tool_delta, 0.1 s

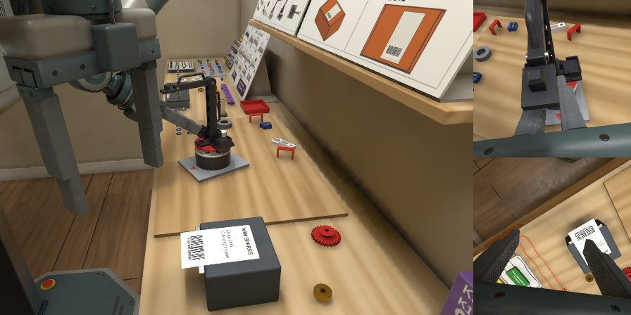R -131 187 306, 0 100 0, 51 0 86, 97. L -106 301 716, 66 61 44, 55 1 -83, 16. Camera 433, 0 47 88, 100 0 0

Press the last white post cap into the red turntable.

R500500500 L501501517499500500491
